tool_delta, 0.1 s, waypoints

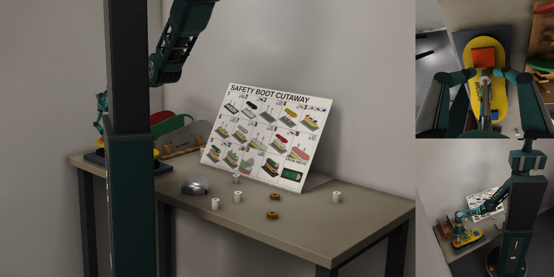R -326 508 1849, 0 100 0, 99 0 15, 38, tips 0 -27 153, 24 14 153, -23 14 153. Base. Camera 662, 0 27 96, 100 0 0

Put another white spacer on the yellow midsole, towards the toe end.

R500500476500501501499t500500500i500500500m500500500 B500500500
